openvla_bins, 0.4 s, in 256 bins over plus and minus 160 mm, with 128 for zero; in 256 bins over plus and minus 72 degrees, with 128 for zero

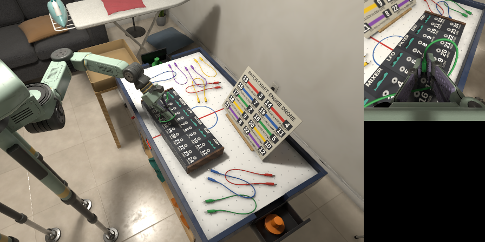R -54 -30 1049, 62 72 30, -52 67 -54, 11. Base. Camera 1660, 0 -63 -78

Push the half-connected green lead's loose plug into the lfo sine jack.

124 129 136 128 128 128 15 128 128 128
